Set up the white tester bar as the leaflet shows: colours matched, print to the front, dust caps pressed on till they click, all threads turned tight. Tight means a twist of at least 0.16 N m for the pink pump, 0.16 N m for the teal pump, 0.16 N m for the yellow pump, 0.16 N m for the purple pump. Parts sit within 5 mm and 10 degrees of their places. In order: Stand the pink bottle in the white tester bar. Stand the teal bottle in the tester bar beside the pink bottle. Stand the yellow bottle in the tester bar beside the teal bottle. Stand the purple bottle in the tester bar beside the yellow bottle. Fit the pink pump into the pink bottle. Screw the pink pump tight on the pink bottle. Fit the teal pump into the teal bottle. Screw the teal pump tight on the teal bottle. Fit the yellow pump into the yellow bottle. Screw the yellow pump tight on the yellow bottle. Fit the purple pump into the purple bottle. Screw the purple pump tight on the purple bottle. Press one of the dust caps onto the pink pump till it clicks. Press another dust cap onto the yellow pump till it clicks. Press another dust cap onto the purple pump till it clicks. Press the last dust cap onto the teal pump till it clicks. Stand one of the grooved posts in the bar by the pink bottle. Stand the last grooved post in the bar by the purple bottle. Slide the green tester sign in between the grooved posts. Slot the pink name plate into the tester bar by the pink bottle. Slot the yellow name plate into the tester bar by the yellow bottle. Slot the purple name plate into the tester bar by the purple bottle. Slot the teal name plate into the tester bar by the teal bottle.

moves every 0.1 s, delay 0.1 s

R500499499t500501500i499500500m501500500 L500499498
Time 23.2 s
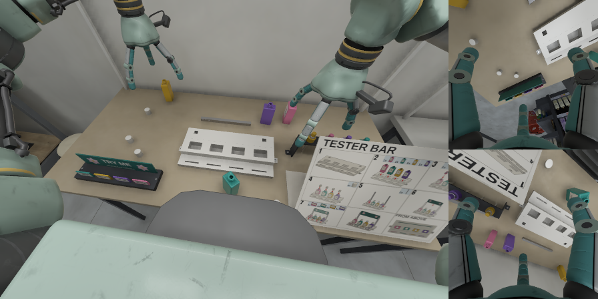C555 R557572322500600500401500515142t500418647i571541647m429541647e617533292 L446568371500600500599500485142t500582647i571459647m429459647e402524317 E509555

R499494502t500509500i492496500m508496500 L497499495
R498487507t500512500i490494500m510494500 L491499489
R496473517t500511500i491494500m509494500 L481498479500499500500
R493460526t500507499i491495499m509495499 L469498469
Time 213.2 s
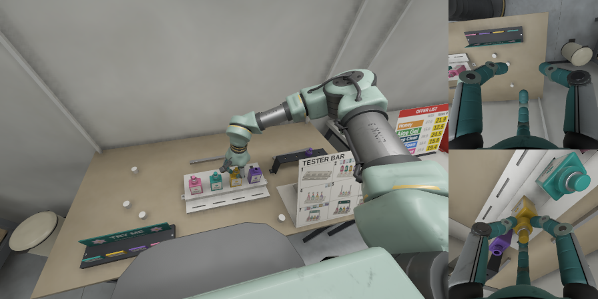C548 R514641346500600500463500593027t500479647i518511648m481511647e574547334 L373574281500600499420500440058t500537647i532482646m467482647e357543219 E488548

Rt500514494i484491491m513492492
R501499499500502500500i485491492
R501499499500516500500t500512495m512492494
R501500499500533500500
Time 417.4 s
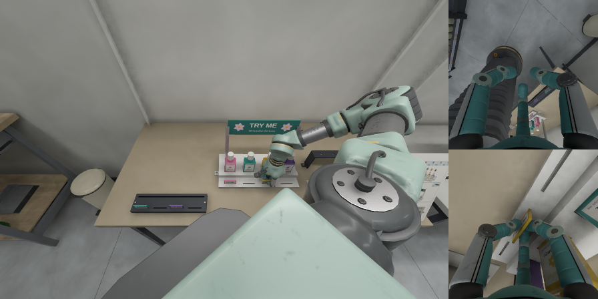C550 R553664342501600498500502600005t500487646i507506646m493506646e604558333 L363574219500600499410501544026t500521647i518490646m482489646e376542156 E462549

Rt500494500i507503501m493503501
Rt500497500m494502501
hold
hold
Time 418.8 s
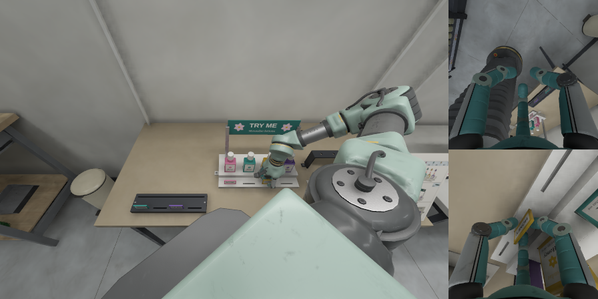C550 R553664342501600498500502600020t500482646i515509646m485509647e604558333 L363574219500600499410501544026t500521647i518490646m482489646e376542156 E462549

R499472498
R497463498
R492462497
R485467495
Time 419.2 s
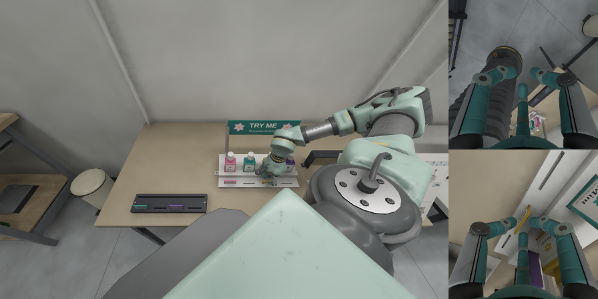C550 R552655342501600498500502600024t500480646i517510646m483510647e608556329 L363574219500600499410501544026t500521647i518490646m482489646e376542156 E462549

R477476493
R469483491
R457490487
R447495484
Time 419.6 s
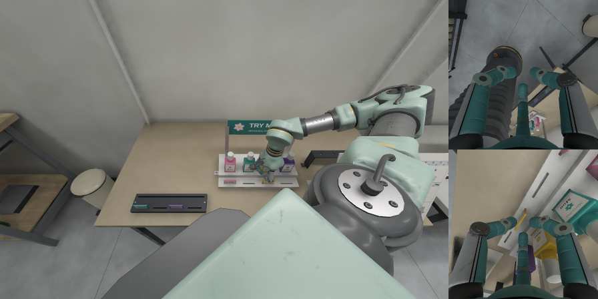C550 R544645340501600498500502600024t500480646i517510646m483510647e606556331 L363574219500600499410501544026t500521647i518490646m482489646e376542156 E462549

R437498481
R432499480
R428499478501500501500
R428499478e416512534
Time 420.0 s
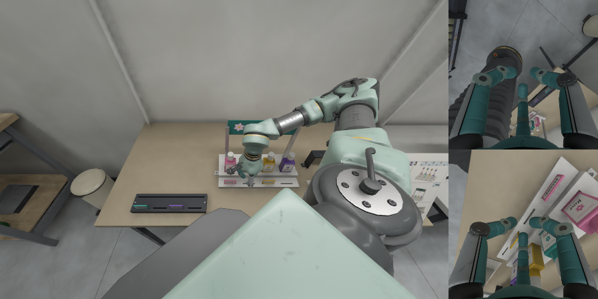C550 R522644334501600498500502600024t500480646i517510646m483510647e586559346 L363574219500600499410501544026t500521647i518490646m482489646e376542156 E462549

R429499478
R429499479
R429499479
R429499478
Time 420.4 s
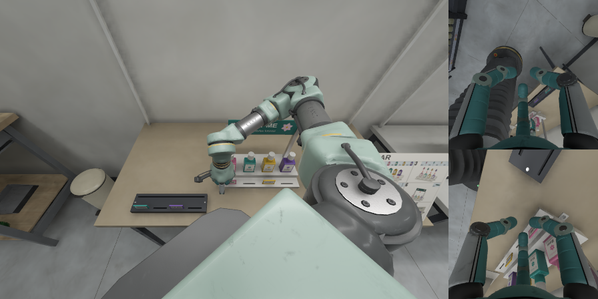C550 R496644326501600499500501600024t500480646i517510646m483510647e555564357 L363574219500600499410501544026t500521647i518490646m482489646e377542155 E462549

R429499479501500501500
R430499479
R435499481
R443500483
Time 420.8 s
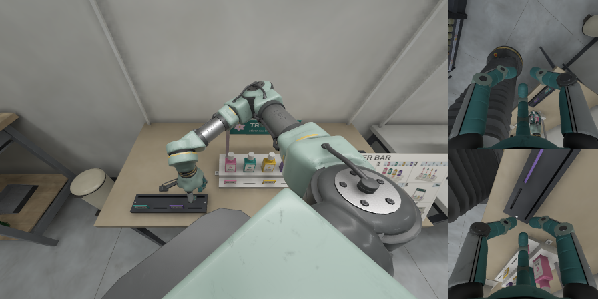C550 R469645318501600500500500600024t500480646i517510646m483510647e525567356 L363574219500600499410501544026t500521647i518490646m482489646e377542155 E462549

R461506488
R478514493
R492520497
R499522499
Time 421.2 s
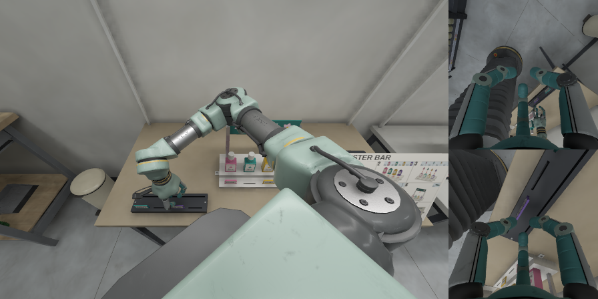C550 R452647313501600500500500600024t500480646i517510646m483510647e509570351 L364574219501600500410501544026t500521647i518490646m482489646e377542156 E462549

R502515500
hold
hold
hold
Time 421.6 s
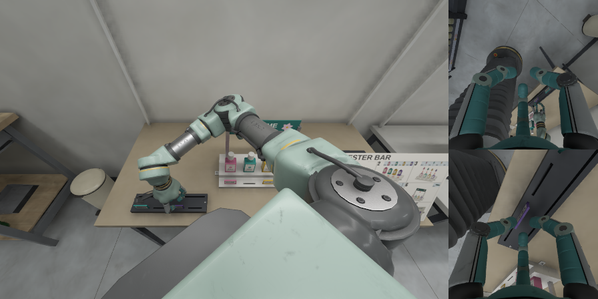C550 R451653313500600500500500600024t500480646i517510646m483510647e508574349 L363574219500600500410501544026t500521647i518490646m482489646e377542156 E462549

hold
hold
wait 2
R502498501
hold
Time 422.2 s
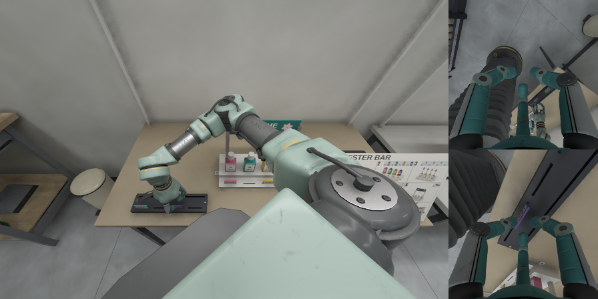C550 R451653313500600500500500600024t500480646i517510646m483510647e508574349 L363574219500600500410501544026t500521647i518490646m482489646e377542156 E462549

hold
hold
R502505500
R503512500
R503520499
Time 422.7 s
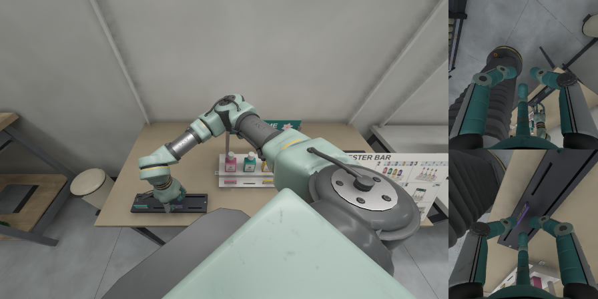C550 R452653313500600500500500600024t500480646i517510646m483510647e508574350 L363574219500600500410501544026t500521647i518490646m482489646e377542156 E462549

R502522499
R501519499
R501513500
R501506500500499500500
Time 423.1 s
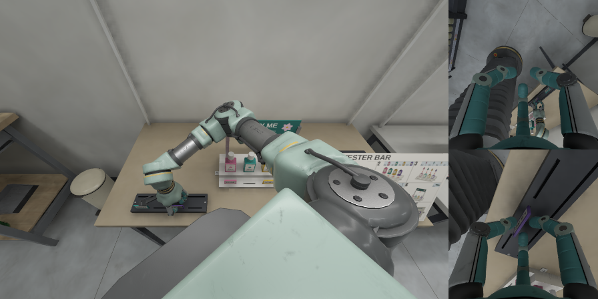C550 R452660313500600500500500600024t500480646i517510646m483510647e508579348 L363574219500600500410501544026t500521647i518490646m482489646e377542156 E462549

hold
hold
hold
Rt500504500i496498500m505497500
hold
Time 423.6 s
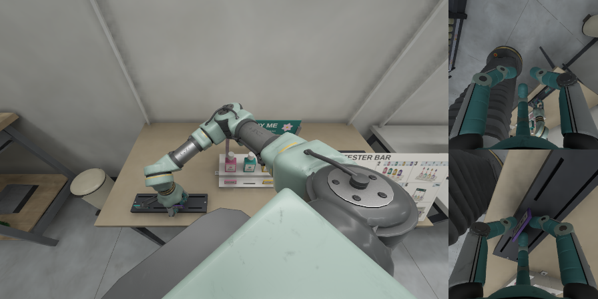C550 R452663313500600500499500600024t500480646i517510646m483510647e508580348 L363574219500600500410501544026t500521647i518490646m482489646e377542156 E462549

Rt500504500i496498500m505497500
Rt500504500i496497500m505497499
Rt500504500i496497500m505497499
Rt500504500i496497500m505497500
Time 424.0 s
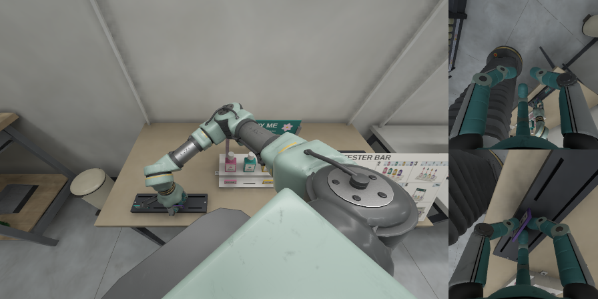C550 R452663313500600500499500600013t500485646i513508647m489507647e508580348 L363574219500600500410501544026t500521647i518490646m482489646e377542156 E462549

Rt500504500i496498500m504498500
Rt500499500i496498500m499500500
Rt500499500i495497500
Ri495497500
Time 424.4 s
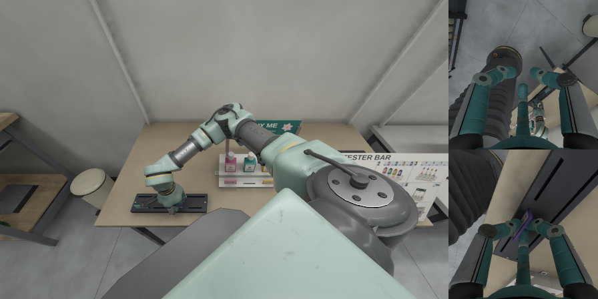C550 R452663313500600500499500600006t500487647i509505647m492505647e508580348 L363574219500600500410501544026t500521647i518490646m482489646e377542156 E462549

Rt500509496i491494494m510494494
Rt500517492i483490486m520489487
Rt500522487i477486479m526485480
hold
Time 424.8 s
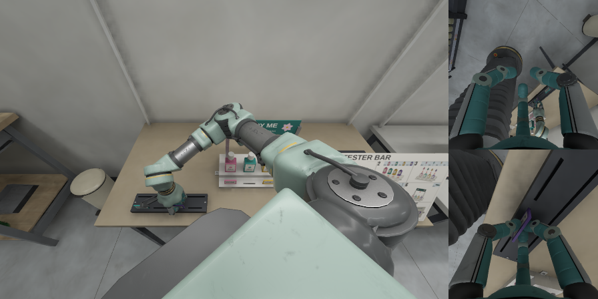C550 R452663313500600500499500600001t500488646i505503646m493504645e508580348 L363574219500600500410501544026t500521647i518490646m482489646e377542156 E462549

R502496499
R502490499
R502481500
R503471501
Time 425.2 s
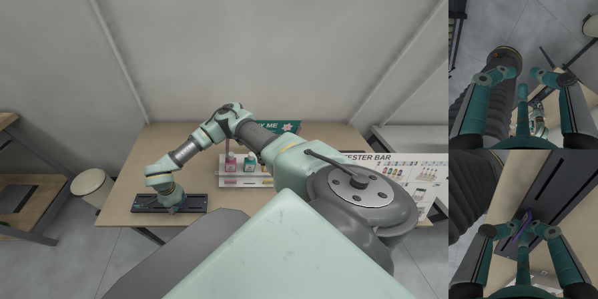C550 R452662313500600500499500600000t500489646i505503646m494503645e508579348 L363574219500600500410501544026t500521647i518490646m482489646e377542156 E462549

R510468502
R518471504
R530480506e527489512
R542489509
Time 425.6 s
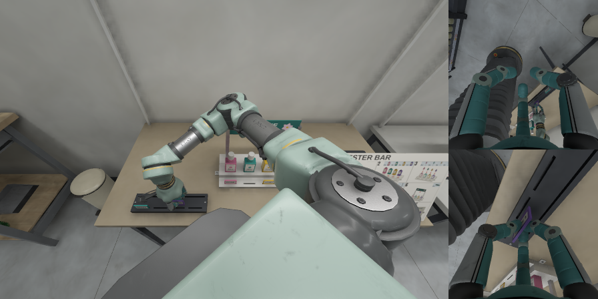C550 R455652314500600500499500600000t500489646i505503646m494503645e511572351 L363574219501600500410501544026t500521647i518490646m482489646e377542156 E462549

R555496513
R566499516
R572499517
R575499516
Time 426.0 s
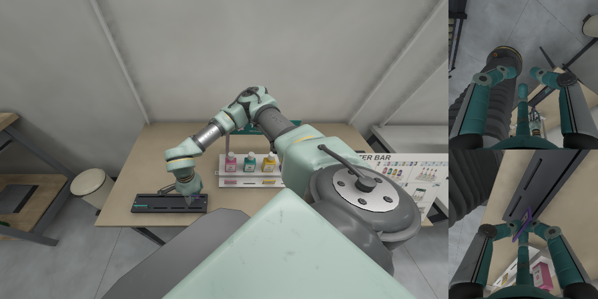C550 R473649318500600500499500600000t500489646i505503646m494503645e529570356 L363574219500600500410501544026t500521647i518490646m482489646e377542156 E462549

R575499516
R575499516
R574499517
R574499517
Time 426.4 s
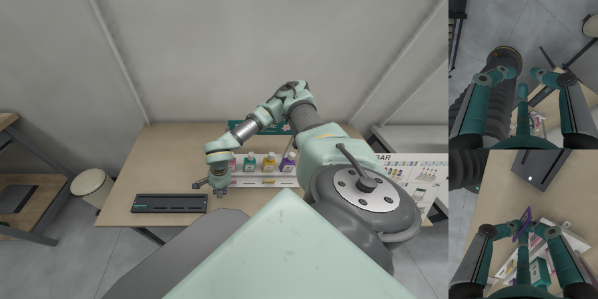C550 R500649324500600500499500600000t500489646i505503646m494503645e558566356 L363574219500600500410501544026t500521647i518490646m482489646e377542155 E462549

R574499517
R574499517
R574499517
R574499517
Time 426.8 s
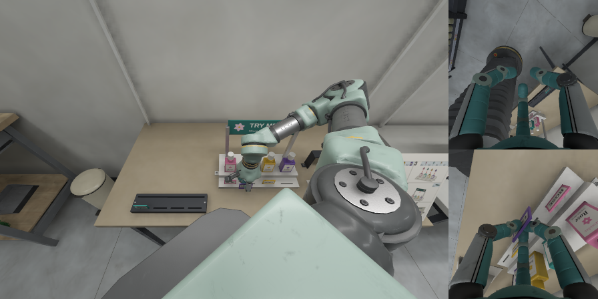C550 R527649331500600500499500600000t500489646i505503646m494503645e589560344 L363574219500600500410501544026t500521647i518490646m482489646e376542155 E462549

R574499517
R574499517
R571499516
R565499514e529490454
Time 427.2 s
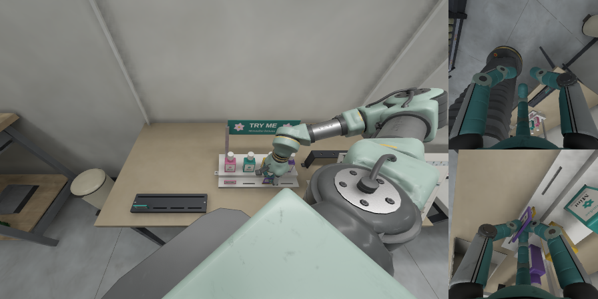C550 R554649338500600500499500600000t500489646i505503646m494503645e613555323 L363574219500600500410501544026t500521647i518490646m482489646e376542156 E462549

R551504511500500499500e518495468
R533511507
R517518504
R506522501
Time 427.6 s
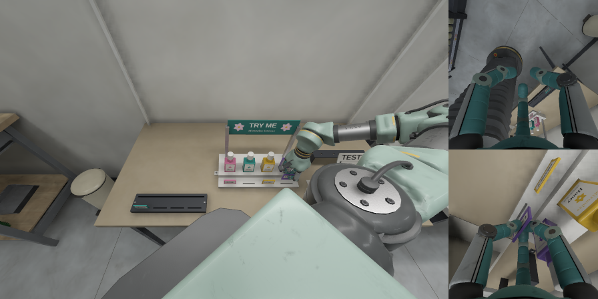C550 R574651343500600500500500600000t500489646i505503646m494503645e621552310 L363574219500600500410501544026t500521647i518490646m482489646e376542156 E462549

R501518500
R500510499
hold
hold
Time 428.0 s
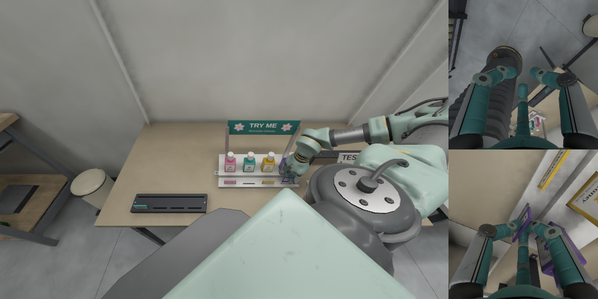C550 R575658343501600500499500600000t500489646i505503646m494503645e620553313 L363574219500600499410501544026t500521647i518490646m482489646e376542156 E462549

hold
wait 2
R500499499
R499499499
hold
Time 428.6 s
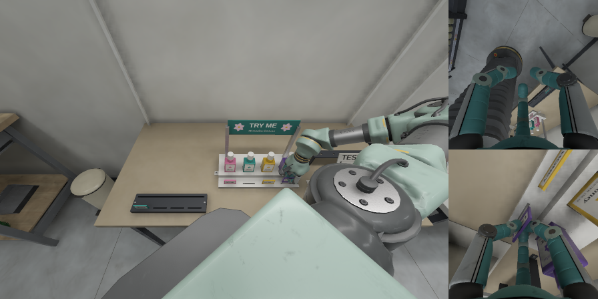C550 R575658343501600500499500600000t500489646i505503646m494503645e620553314 L363574219500600499410501544026t500521647i518490646m482489646e376542156 E462549

hold
hold
R501502498503501499500
R501504498505501498500
R501506498
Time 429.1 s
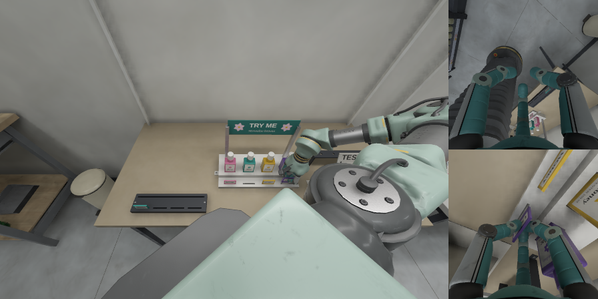C550 R575658343501600501500499600000t500489646i505503646m494503645e619553314 L363574219500600499410501544026t500521647i518490646m482489646e376542156 E462549

R500506499
R500506499
R500507499
R501509499t500519489e494500511
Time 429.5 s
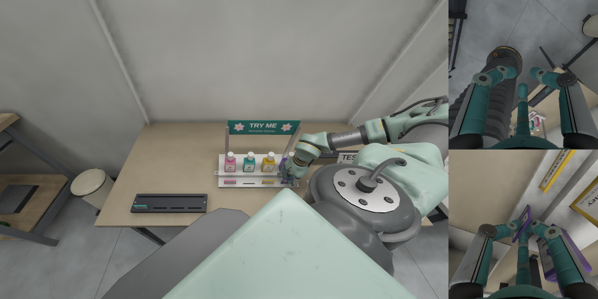C550 R575660343503600504500496600000t500490645i504503645m494504645e619554315 L363574219500600500410501544026t500521647i518490646m482489646e376542156 E462549

R501511500t500519489e492500513
R501511500
hold
hold
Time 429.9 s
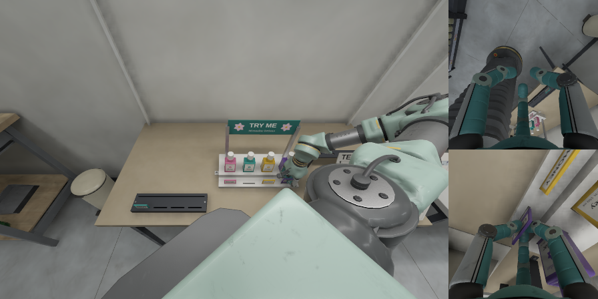C549 R575662343503600504500496600000t500490645i504504645m495504645e618553318 L363575220501600500410501544026t500521647i518490646m482489646e376542157 E462549

hold
hold
R502501500
R502496500
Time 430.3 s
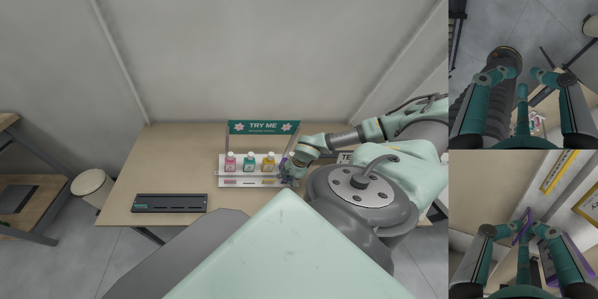C550 R575662343502600504500496600000t500490645i504504645m495504645e618553318 L363575220501600500410501544026t500521647i518490646m482489646e376542157 E462549

R501491500
R501487500
R501489499
R501494498
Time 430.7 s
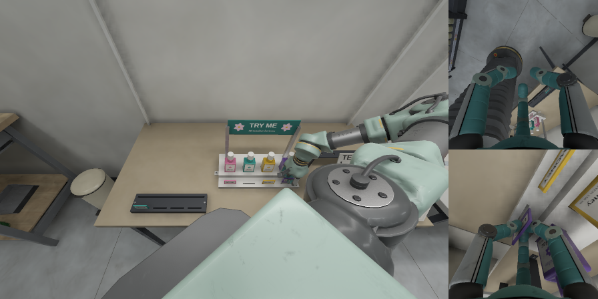C550 R575659343502600504500496600000t500490645i504504645m495504645e618552315 L363574219500600499410501544026t500521647i518490646m482489646e376542156 E462549

hold
hold
hold
R500502500498500500500
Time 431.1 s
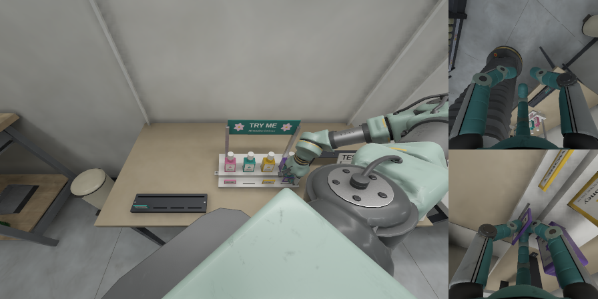C550 R575658343502600504500496600000t500490645i504504645m495504645e619552315 L363574219500600500410501544026t500521647i518490646m482489646e376542156 E462549

R499504500496499500500
R499506500495499500500
R499506500496499500500
R500505500
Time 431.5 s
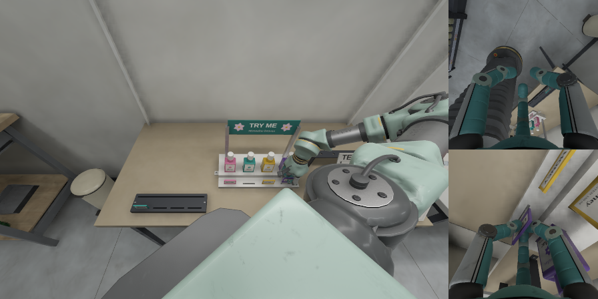C550 R575660343502600500499500600000t500490645i504504645m495504645e618552317 L363574219500600499410501544026t500521647i518490646m482489646e376542156 E462549

R500505499499500500500
R501504499
R501504499
hold
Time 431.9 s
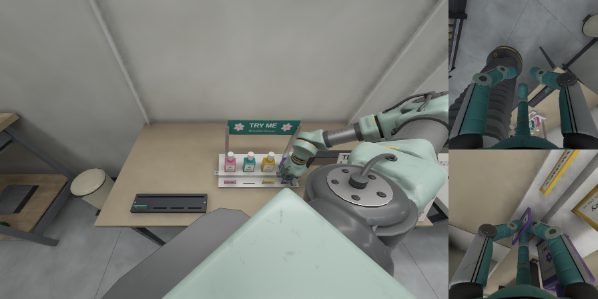C550 R575662343503600498499502600000t500490645i504504645m495504645e616553319 L363574219500600499410501544026t500521647i518490646m482489646e376542156 E462549

R500501499
hold
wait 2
R500501499
R500504499
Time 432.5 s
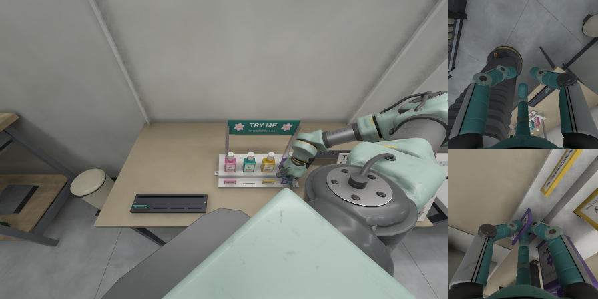C550 R575663343503600498499502600000t500490645i504504645m495504645e616553319 L363574219500600499410501544026t500521647i518490646m482489646e376542156 E462549

R501505499
R501505500
hold
hold
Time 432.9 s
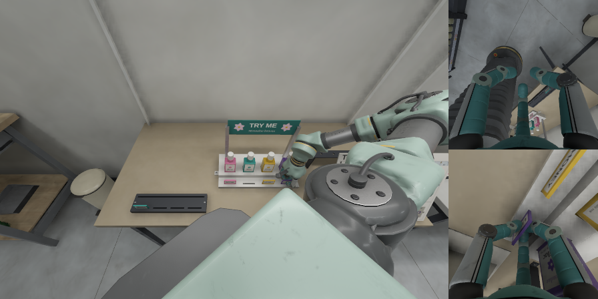C550 R575665343503600498499502600000t500490645i504504645m495504645e615554320 L363574219500600499410501544026t500521647i518490646m482489646e376542156 E462549

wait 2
Rt500515492i483489487m518489487
Rt500505497i494496496m507496496
Rt500499500i501500500m499500500
Rt500498500i502501500m498501500
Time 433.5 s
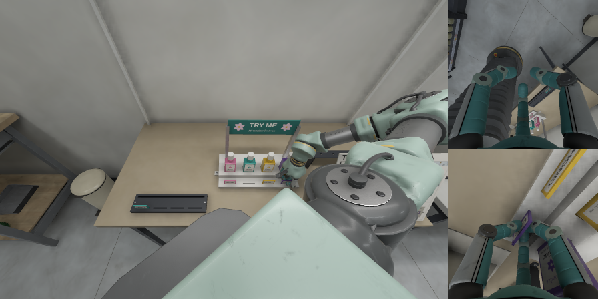C550 R575665343503600498499502600000t500489645i505504645m494504645e615554321 L363574219500600499410501544026t500521647i518490646m482489646e376542156 E462549

Rt500497500i502501500m497501500
R501500499t500497500i503502500m497501500
Rt500494500i507503500m494503500
Rt500496501m494503501
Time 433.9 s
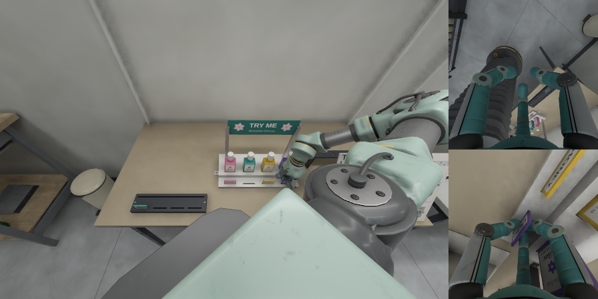C550 R575665343503600498499502600006t500486646i507506646m492506645e615554321 L363574219500600499410501544026t500521647i518490646m482489646e376542156 E462549

Rt500499501i505502501
Ri503501501m497501501
hold
hold
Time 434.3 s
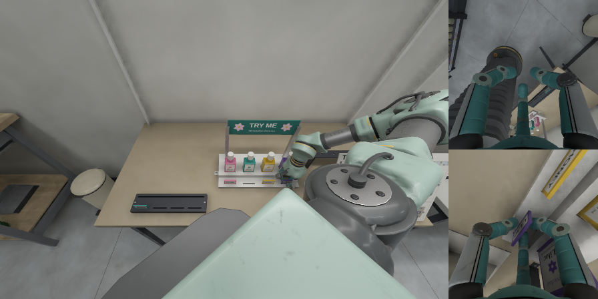C550 R575665343503600498499502600018t500482647i514508646m486508646e615554321 L363574219500600499410501544026t500521647i518490646m482489646e376542156 E462549

R500492500t500497500i503501500m497501500
R500484499
R499470499t500498500i502501500m498501500
R496461498
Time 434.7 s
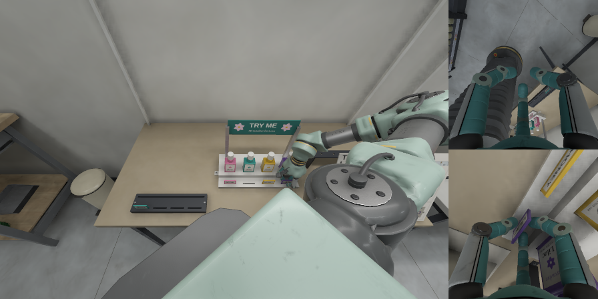C550 R575663343503600498499502600022t500481647i517509646m483509646e616553319 L363574219500600499410501544026t500521647i518490646m482489646e376542156 E462549

R490459497e512494483
R482464496
R472473494
R463482493
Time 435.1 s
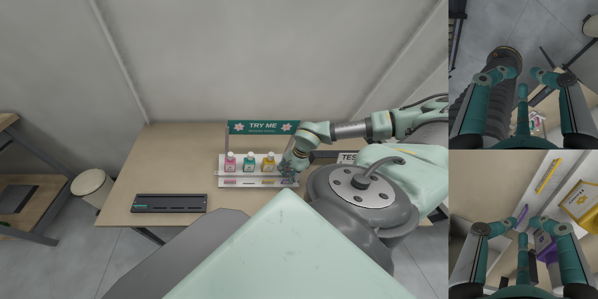C550 R571649342502600498499502600024t500480647i517510646m483510646e620551313 L363574219500600499410501544026t500521647i518490646m482489646e376542156 E462549

R450490491
R441496489
R432498487
R429499486500500501500
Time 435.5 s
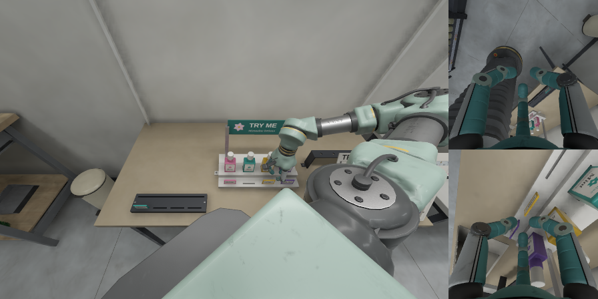C550 R554644339503600498499502600024t500480647i517510646m483510646e613553323 L363574219500600499410501544026t500521647i518490646m482489646e376542156 E462549

R427499485501500501500e439518554
R427499485e431517551
R427498485e424516546
R427499486e422515539
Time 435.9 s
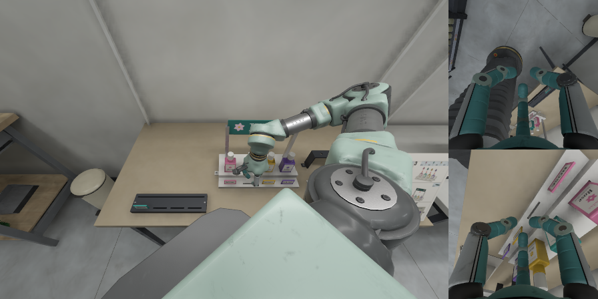C550 R528645334502600499499501600024t500480647i517510646m483510646e591560343 L363574219500600499410501544026t500521647i518490646m482489646e376542156 E462549

R427499486500500501500e418515530
R428499485e419512523
R428499485e420512515
R428499486501500501500
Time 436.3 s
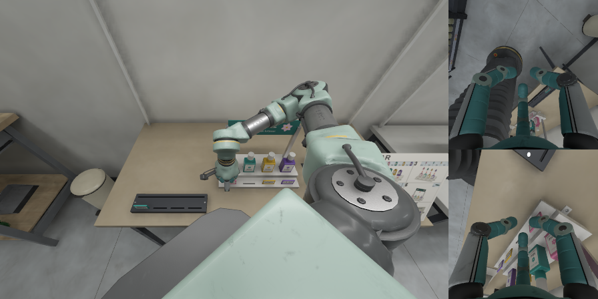C550 R500645329502600499499501600024t500480647i517510646m483510646e562566355 L363574219500600499410501544026t500521647i518490646m482489646e377542155 E462549

R428499486
R428499486
R428499486
R428498486
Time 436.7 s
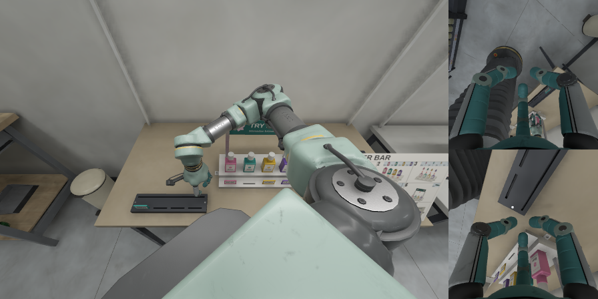C550 R473645324502600500499500600024t500480647i517510646m483510646e532569356 L363575219500600499410501544026t500521647i518490646m482489646e377542155 E462549

R428498486500500502500
R428498486
R428499486
R429499487501500501500e439504466
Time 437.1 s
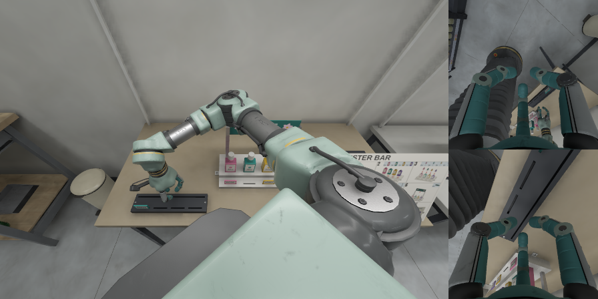C550 R446645319501600499500501600024t500480647i517510646m483510646e507570350 L363575219500600499410501544026t500521647i518490646m482489646e377542155 E462549

R435499488
R444500489
R461506492
R478514496
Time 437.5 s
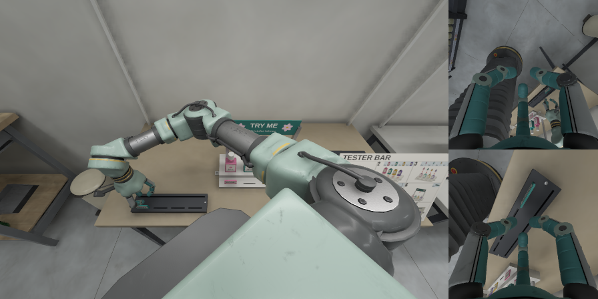C550 R421645314501600500500500600024t500480647i517510646m483510646e486571337 L364575219500600499410501544026t500521647i518490646m482489646e377542156 E462549

R492521499
R499521500
R501514500
hold
